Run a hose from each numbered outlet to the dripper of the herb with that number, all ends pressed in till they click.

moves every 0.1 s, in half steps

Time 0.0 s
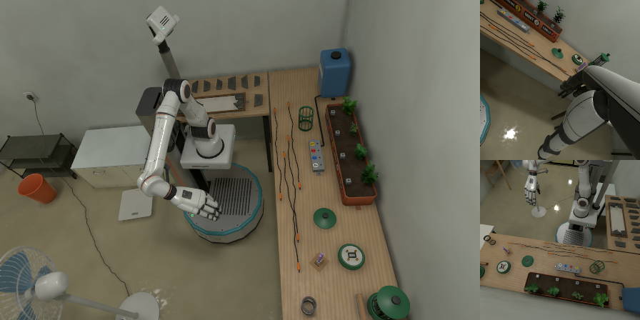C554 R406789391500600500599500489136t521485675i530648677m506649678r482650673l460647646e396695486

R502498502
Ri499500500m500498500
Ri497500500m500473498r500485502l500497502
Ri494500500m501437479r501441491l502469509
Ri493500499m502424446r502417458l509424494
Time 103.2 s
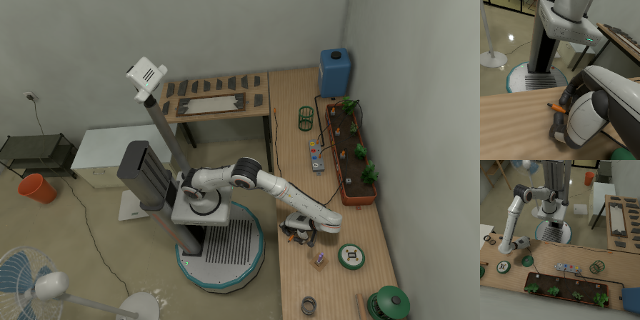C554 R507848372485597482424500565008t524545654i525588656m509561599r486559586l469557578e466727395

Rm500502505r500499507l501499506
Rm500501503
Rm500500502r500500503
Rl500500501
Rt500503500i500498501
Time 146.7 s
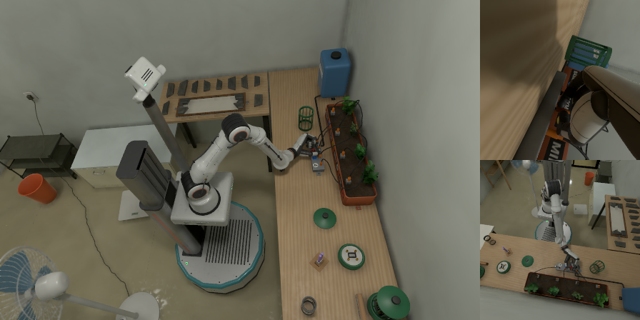C554 R559838496593537498502499600000t514555653i526579658m509564589r485561580l469559573e457718445

R502518488
R498502489t510518491i504479487
R498498489t503507497i502492496
Rt498500500i499500500
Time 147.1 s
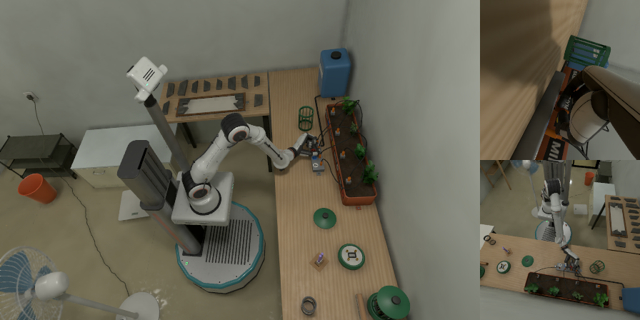C554 R559837496592538498502499600000t516555653i527580658m509564589r485561580l469559573e456717444

Rt497499499i499501499
Rt498497499i499501499
R503500494t499496500i500501499
Rt501492501i499505499m500499502r500499502l500499502
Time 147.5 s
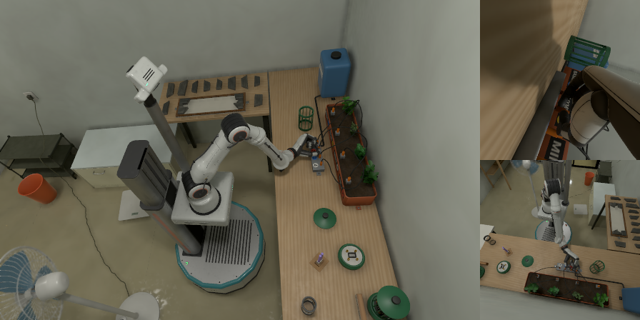C554 R559838495592538499502499600000t514555652i525582658m509564589r485561580l469559573e456717444

Rt505486503i499508498m500499508r501496504l500500504
Rt507485504m500497511r500498508l500499505
Rt509486503m500498510r500499506l502496506
Rt511490502m499500507r500500504l501497506
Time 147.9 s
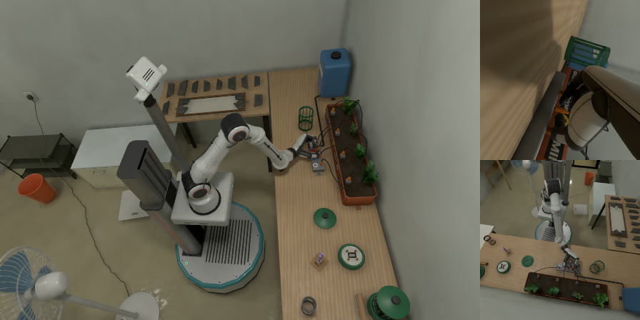C554 R558837495592538498502499600011t521543654i525589656m509561600r486558587l469557578e456717444

Rt509493502m500500503r500500503l501499505
R507496497i500500501m500501503r500500503l500500503
R509480497t502499501r500500503l501500503
R513464496t501500501i500499501r500500503
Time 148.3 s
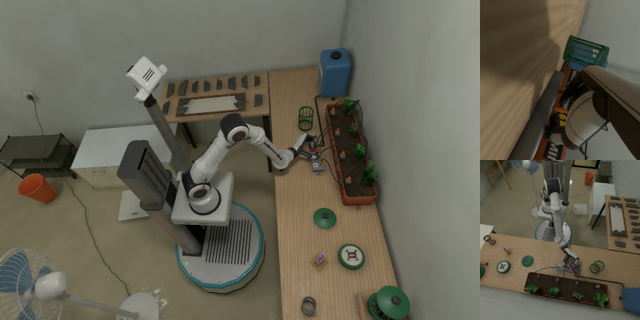C554 R559836495592539499502499600016t530538655i525589656m509562605r486557591l469555584e455716443

R511468496t498501501r500500503
R509484497t497501501
Rt495501501
Rt495502501
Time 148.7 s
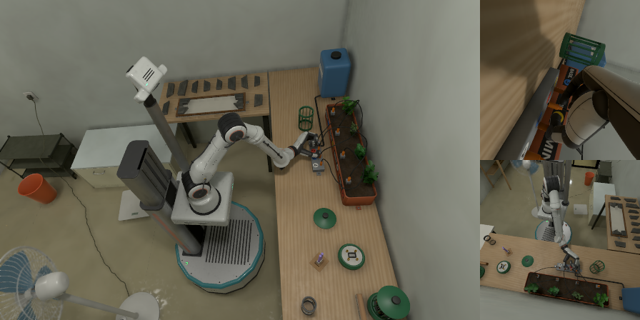C554 R559833495592539498503499600013t529541655i525589657m509562605r486557594l470555585e453714442

Rt494502500
R504494501t494502500
R502492502t496502500i500497500
R500494502t499505500i501494500
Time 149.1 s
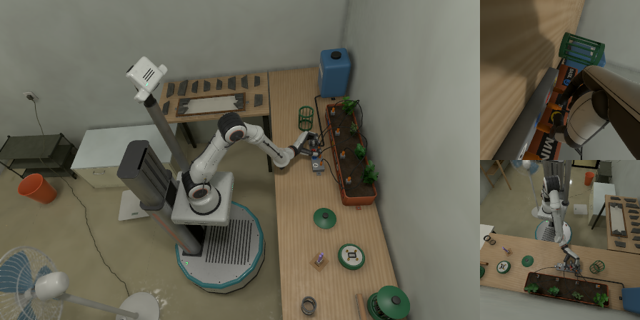C554 R560832495592538498502499600009t523544655i525588657m509562605r486557594l470555585e453714442

hold
Rt501504499i500494499
Rt501503499i500494499
Rt501503500
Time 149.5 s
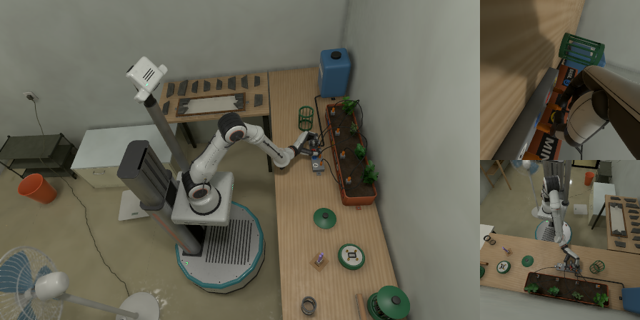C554 R560832495592538499502499600002t524548655i526581657m509562605r486557594l470555585e453714442

Rt500503500i500499500
Rt500504500i500501500
Rt500505500
Rt500505500
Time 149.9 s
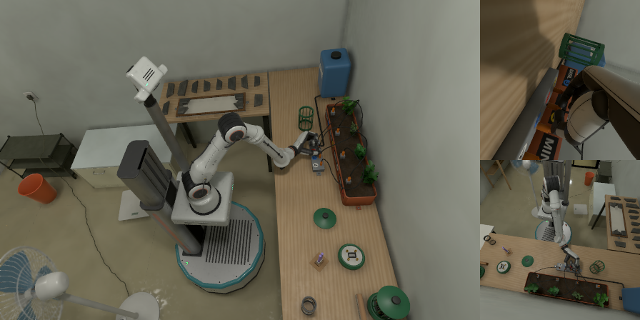C554 R560832495592538499502499600000t524552655i526581657m509562605r486557594l470555585e453714442

Rt500505500
Rt500504500
Rt500499500
Rt502508495i502491495m500500498r500500498l500500498
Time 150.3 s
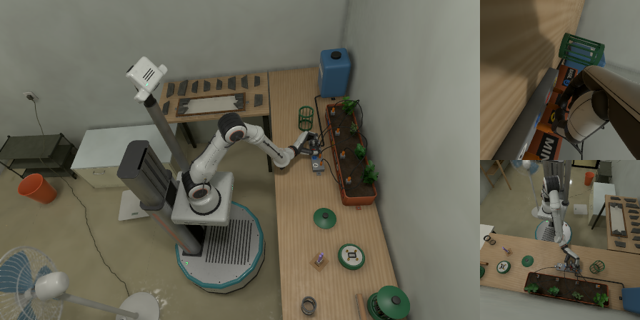C554 R560832495592538499502499600000t524556655i526581657m509562605r486557594l470555585e453714442

Rt503517490i504482490m500499495r500500496l500500496
Rt504525485i505476485r500500496l501500496
Ri502475484m500500495r500500496l501501496
Rt504525484m500500495r500500496l501501496
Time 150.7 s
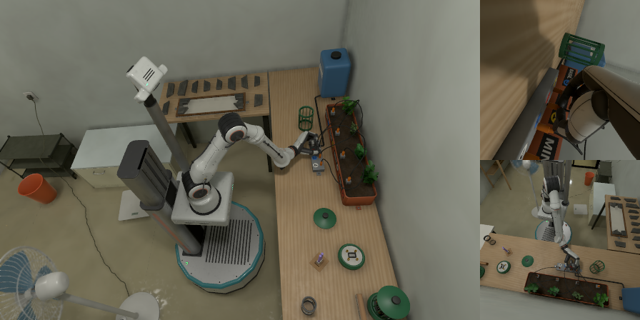C554 R560833495592538499502499600000t522557654i526579656m509562599r486557588l470556580e454714442

Rt506525485i504475484r500501496
Rm500500496r500501496l500501497
Rm500500496r500501496l500501497
hold
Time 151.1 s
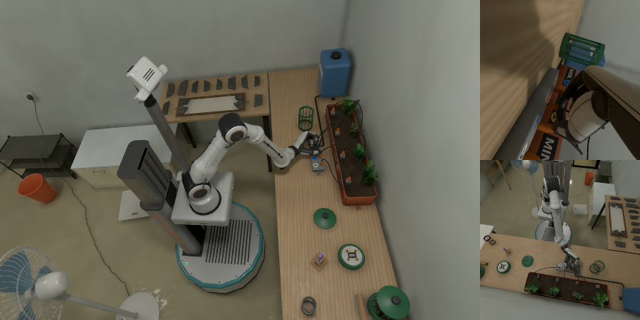C554 R560833495592538499502499600000t522557655i526579657m509562594r486558584l470557576e454714442

R498500498m500501496r499501496l500501497
R496504497
R496508497
R496514497m500501498r500502499l500501499
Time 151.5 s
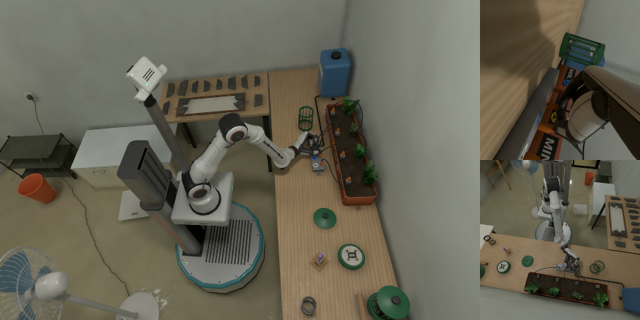C554 R560833495593538499502498600000t522557655i526579657m509563590r486559580l469558573e454715442

R495516495
R493520493
R493524493
R495524493
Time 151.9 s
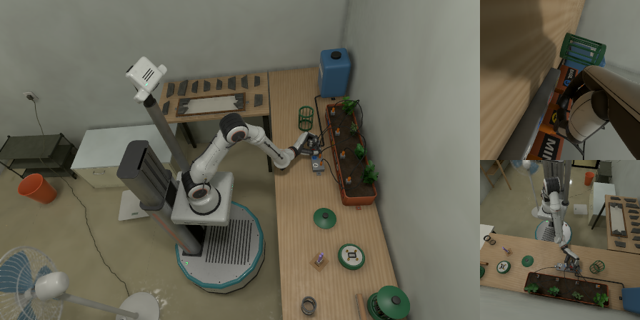C554 R560834495593537499501498600000t521557654i526579656m509564589r486560580l469559573e455716443

R495528491
R493532491
R493536491
R494540489
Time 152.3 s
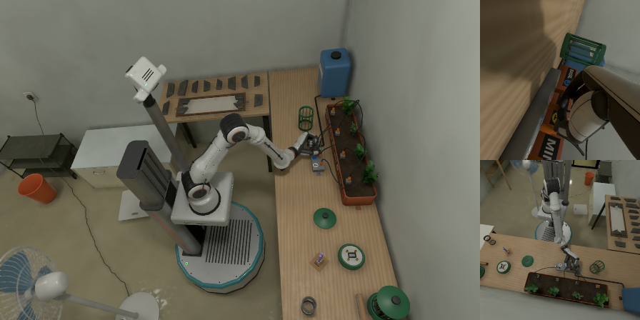C554 R560834495593537500501497600000t520558654i526579656m509564589r486560580l469559573e456716443

R494544489
R494546489
R494548489
hold
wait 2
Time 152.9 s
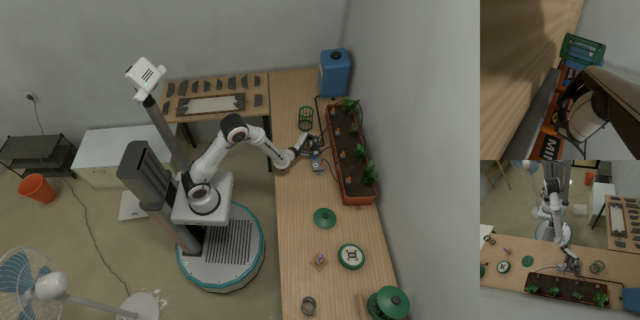C554 R560834495593537500501497600000t519558654i526579656m509564589r486560580l469559573e456716443

R493530491
R493516495
R494504497
R494496499
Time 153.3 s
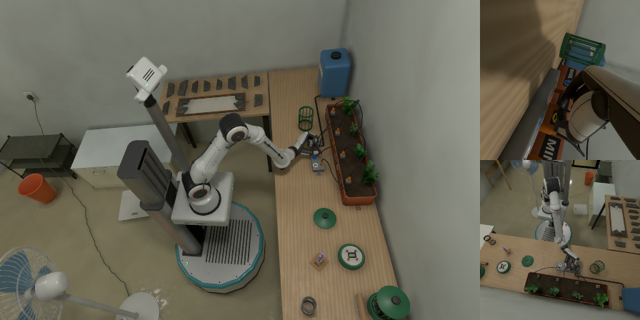C554 R560834495592539499502498600000t521557654i526579656m509564589r486560580l469559573e455715443

R494496499
R494496499
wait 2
R498496498500500500500
hold
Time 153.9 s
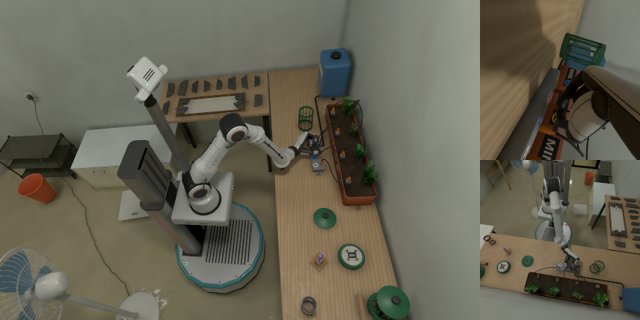C554 R560833495592538499502498600000t521557655i526579656m509564589r486560580l469559573e454715443

hold
R496498499
Rt507524486i505477486m500500501
Rt505512492i502488492m500499506r500499502l501499502
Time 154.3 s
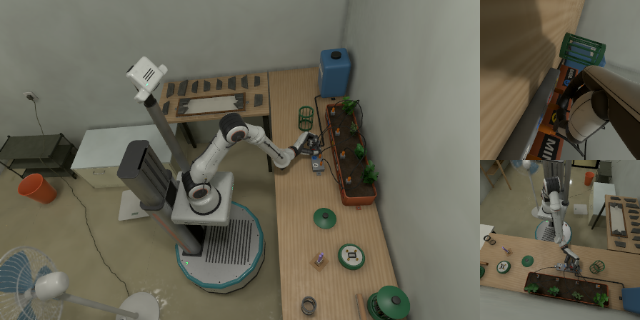C554 R560833495593538499502498600000t521557655i526578656m509564589r486560580l469559573e454715443

Rt504496499i500502498m500497511r500497509l501498506
Rt503488501i499510500m499499512r500497512l501498507
Rt503487501i499511501m500500506
Rt502488502i499508502m500500503r500500506
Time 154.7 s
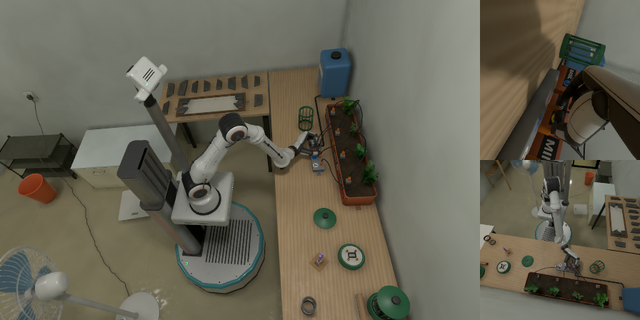C554 R560833496593538499502498600001t524551654i526584655m509561601r486557590l469557579e454715443

Rt501492500i499504501m500500503l500500502
Rt500497500l500500502
R490494498t499501499m500501503l500500502
R466482498t499503500i499502501l500500502
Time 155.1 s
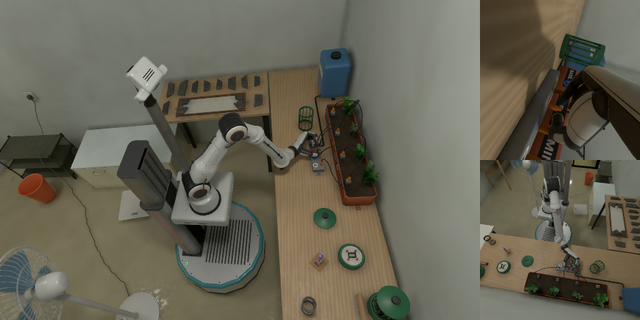C554 R559833496592538499501498600012t525542655i525589656m509562604r486557594l469557582e454714442

R441464498i500500501l500499502
R431444498i500499500
R433430499l501499501
R437422499l501499501
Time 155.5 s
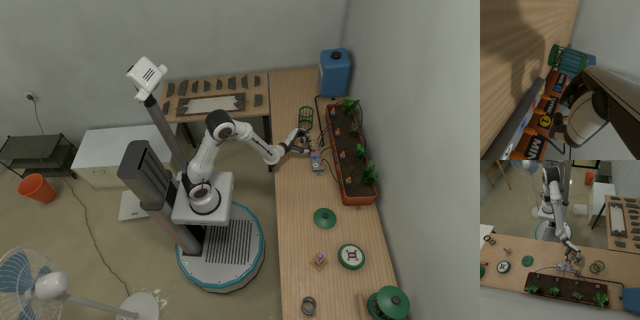C554 R547824496592538500501498600010t524544655i525590657m509562605r486557594l469556584e440705439

R441420498
R441418498
R447420499
R456432498i500499500
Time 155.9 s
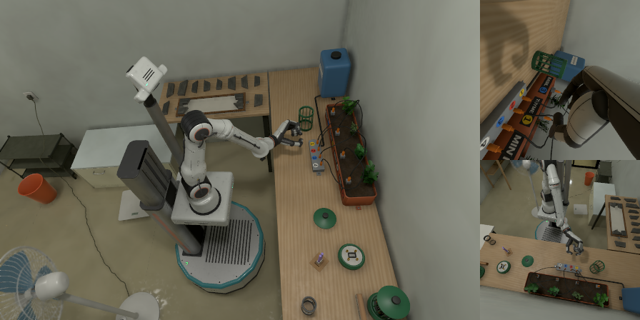C554 R533805496593538499501498600009t524545655i525589657m509562605r486557594l470555585e420695431

R470456499
R486478498
R496492497
R500498498
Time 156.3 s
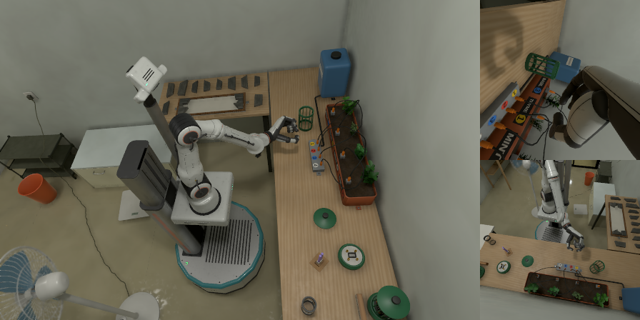C554 R529799496592538499502498600009t524545655i525589657m509562605r486557594l470555585e412693427

hold
hold
hold
R500498498
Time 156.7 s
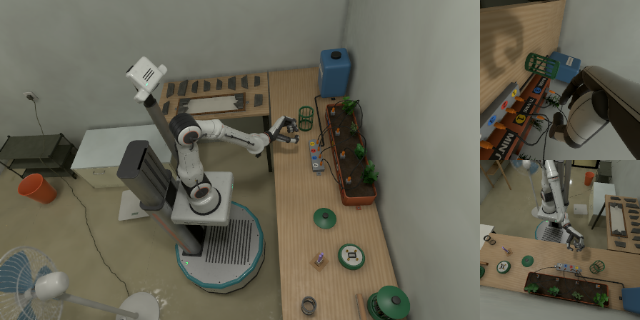C554 R529799496592538499502498600009t524545655i525589657m509562605r486557594l470555585e412693427

hold
hold
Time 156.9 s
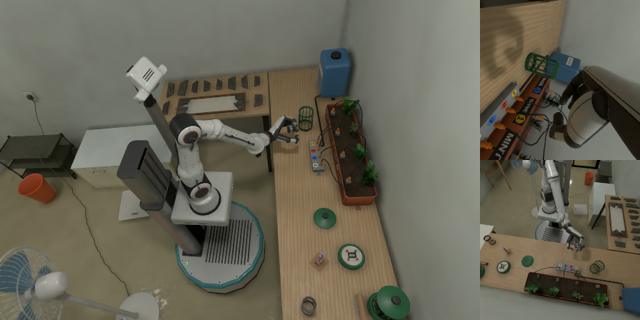C554 R529799496592538499502498600009t524545655i525589657m509562605r486557594l470555585e412693427

hold
hold
hold
hold
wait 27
done
